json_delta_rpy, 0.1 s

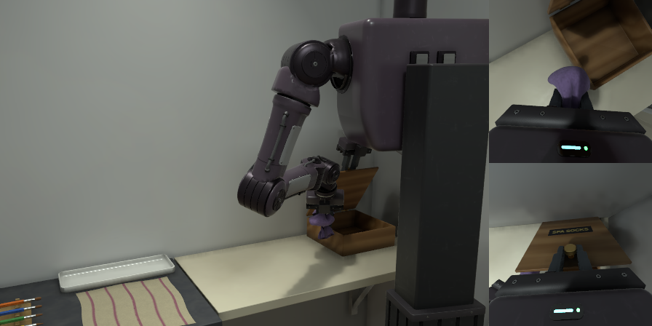R 554 -79 247, 31 9 -95, 25 -97 -1, 24. L 428 48 114, 42 -16 -89, -36 -93 0, 24. Base. Camera -960 555 601, 96 -17 -20, -18 -98 -1

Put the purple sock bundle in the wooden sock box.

{"right": {"position": {"x": 3.6, "y": 1.0, "z": 1.8}, "grip": 0.19}, "left": {"position": {"x": 6.7, "y": -21.6, "z": -2.1}, "rotation": {"roll": 0.1, "pitch": 0.2, "yaw": -0.1}, "grip": 0.20}}
